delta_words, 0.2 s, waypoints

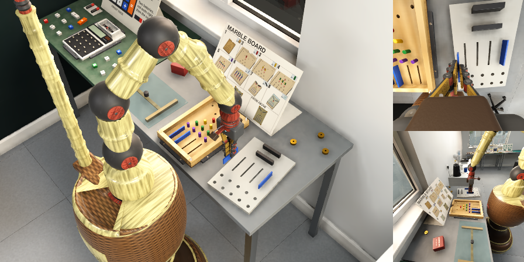R 56 1413 1061, 2 100 0, 71 -2 -71, 4. Camera 1499, -4 77 64, 100 5 0

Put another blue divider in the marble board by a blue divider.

R left 60 away 36 ccw 3 tipleft 1 close 4
